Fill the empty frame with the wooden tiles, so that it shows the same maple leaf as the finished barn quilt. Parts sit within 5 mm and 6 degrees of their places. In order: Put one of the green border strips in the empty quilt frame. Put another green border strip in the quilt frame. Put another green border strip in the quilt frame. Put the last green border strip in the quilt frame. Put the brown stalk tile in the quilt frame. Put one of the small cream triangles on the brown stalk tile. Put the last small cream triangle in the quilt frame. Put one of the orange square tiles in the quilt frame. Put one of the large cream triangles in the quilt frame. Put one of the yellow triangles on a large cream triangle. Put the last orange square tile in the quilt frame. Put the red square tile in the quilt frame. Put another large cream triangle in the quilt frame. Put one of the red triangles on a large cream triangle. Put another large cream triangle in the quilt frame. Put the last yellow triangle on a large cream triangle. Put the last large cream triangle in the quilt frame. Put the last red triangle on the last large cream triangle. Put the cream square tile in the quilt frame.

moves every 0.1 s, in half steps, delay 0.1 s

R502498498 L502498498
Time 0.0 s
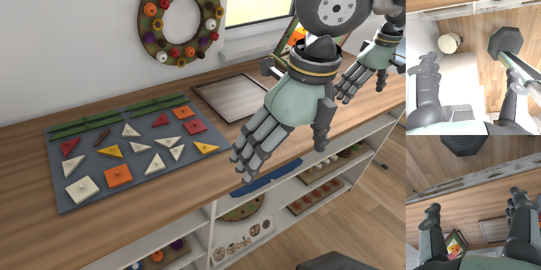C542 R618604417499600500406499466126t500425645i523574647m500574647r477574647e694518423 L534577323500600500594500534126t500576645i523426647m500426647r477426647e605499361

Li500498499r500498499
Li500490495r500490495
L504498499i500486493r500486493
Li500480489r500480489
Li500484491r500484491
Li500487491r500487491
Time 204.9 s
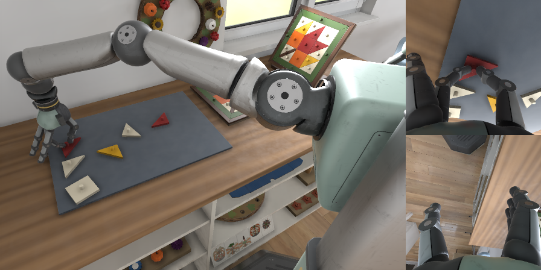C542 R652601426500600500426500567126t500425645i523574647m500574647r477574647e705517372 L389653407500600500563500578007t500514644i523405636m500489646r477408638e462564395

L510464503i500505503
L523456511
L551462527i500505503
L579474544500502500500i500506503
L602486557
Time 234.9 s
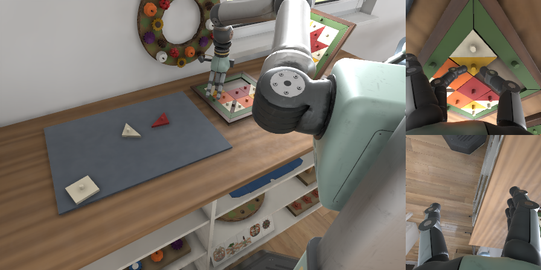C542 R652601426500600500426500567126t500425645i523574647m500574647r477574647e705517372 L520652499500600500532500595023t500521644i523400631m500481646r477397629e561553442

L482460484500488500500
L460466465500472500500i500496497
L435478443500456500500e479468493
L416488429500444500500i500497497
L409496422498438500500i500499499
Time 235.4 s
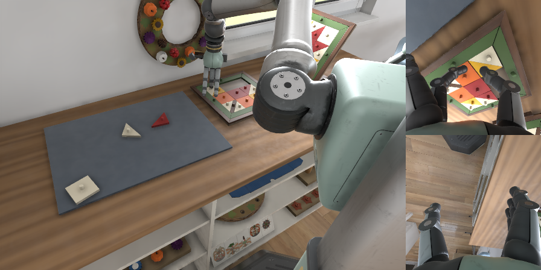C542 R653600426500600500426500567126t500425645i523574647m500574647r477574647e705517372 L509644489500600501506499600022t500521644i523397629m500481646r477397629e559545440

L405500419498434500500
L405500421498434500500
L405498419500434500500
L405498419500434502500
L403498419498434502500
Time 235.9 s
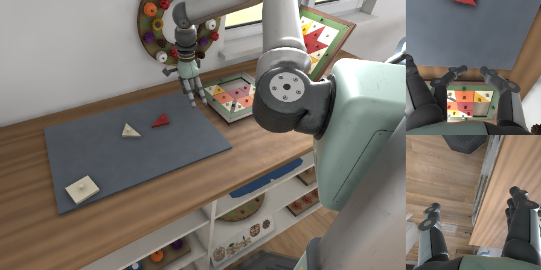C542 R652601426500600500426500567126t500425645i523574647m500574647r477574647e705517372 L484644468500600501447499585022t500521644i523397629m500481646r477397629e547540440

L407498422498436500500e423484490
L407498420500436500500
L406498418500434500500
L405498419500434500500
L407498422498436500500
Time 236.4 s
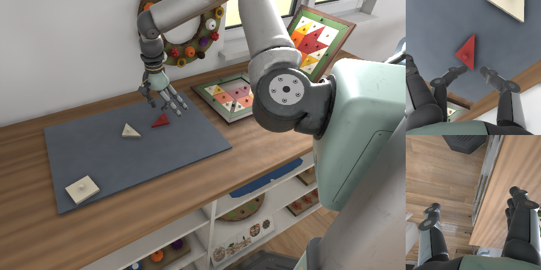C542 R652600426500600500426500567126t500425645i523574647m500574647r477574647e705517372 L458644446500600500408500538022t500521644i523397629m500481646r477397629e526536436

L413502424498438500500
L424506434500446502500
L440508448500458502500
L458510462500470500500
L478508479500482500500
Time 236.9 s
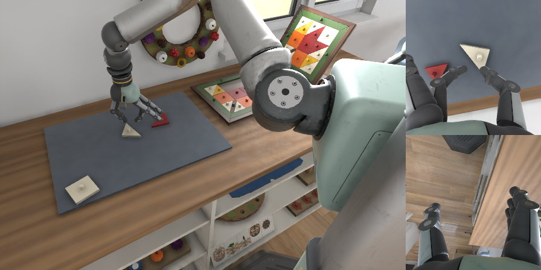C542 R652600426500600500426500567126t500425645i523574647m500574647r477574647e705517372 L438646428500600500401500490022t500521644i523397629m500481646r477397629e505536428

L489504489500492502500
hold
L501498496
hold
hold
hold
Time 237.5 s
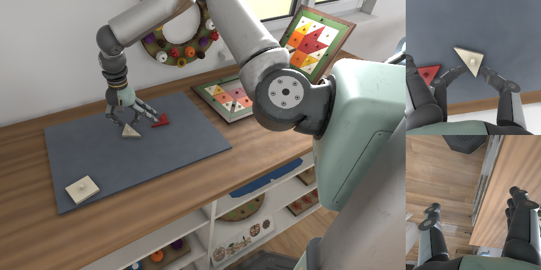C542 R652601426500600500426500567126t500425645i523574647m500574647r477574647e705517372 L436647426500600500401500484022t500521644i523397629m500481646r477397629e501537427

hold
hold
L504498499
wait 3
L502506496
L505514495
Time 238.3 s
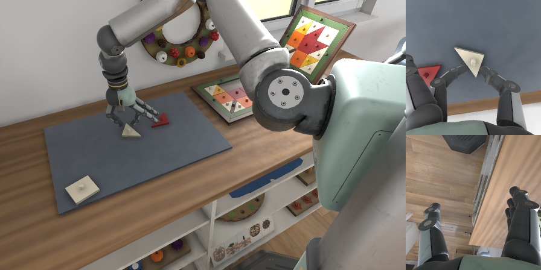C542 R652600426500600500426500567126t500425645i523574647m500574647r477574647e705517372 L436647427500600500401500484022t500521644i523397629m500481646r477397629e501537427

L504520497
L502522498
L502516498
L502510496
L502504496t500496500m500504500
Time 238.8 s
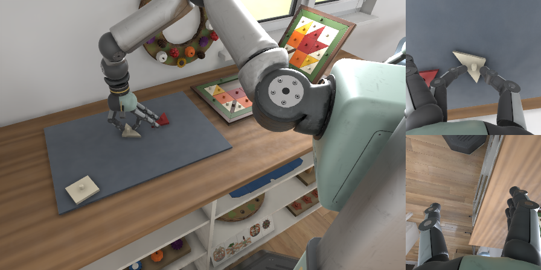C542 R652600426500600500426500567126t500425645i523574647m500574647r477574647e705517372 L436652426500600500401500484022t500521644i523397629m500481646r477397629e500540428

L500502498
hold
Lt500496500m500504500
Lt500496501m500504501
hold
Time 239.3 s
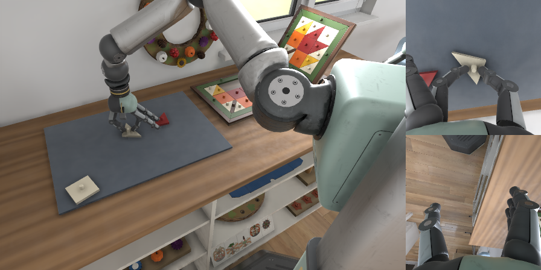C542 R652600426500600500426500567126t500425645i523574647m500574647r477574647e705517372 L436653426500600500401500484015t500518644i523397629m500485646r477397629e500540428

Lt500496500m500504500
Lt500495500m500506500
Lt500499499m500503499
Lt500496498i500502502m500507497r500501501
Lt500493497i500506505m500511495r500504504
Lt500491496m500513494r500508506
L502496496i500506505r500508506
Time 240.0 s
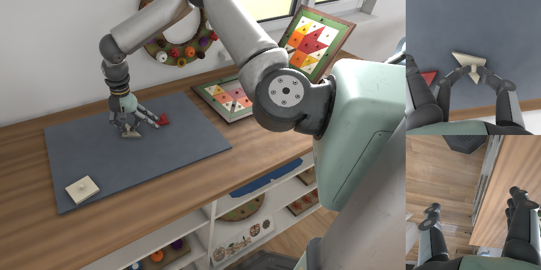C542 R652600426500600500426500567126t500425645i523574647m500574647r477574647e705517372 L436653426500600500401500484008t500515645i523398630m500489647r477398630e500540428

L502488496i500506505r500506505
L502476498i500506505r500507505
L507464505500502500500t500492497i500507505r500507504
L518458514500506500500r500506504
L540466533500512500500r500506504
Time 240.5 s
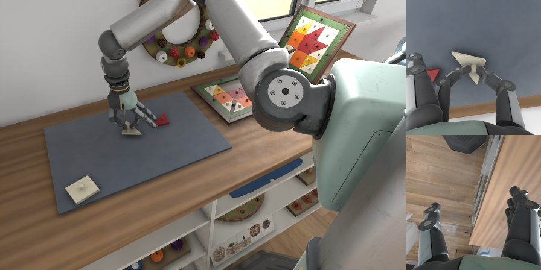C542 R652600426500600500426500567126t500425645i523574647m500574647r477574647e705517372 L437649427500600500401500484007t500514644i523407637m500489647r477410639e502538428

L564476554500520500500i500504503r500507504
L580488571500526500500i500505503r500505503
L587494576500528500500
L593498580500528500500i500501500r500502501
L593498580500528498500i500501500e571496513
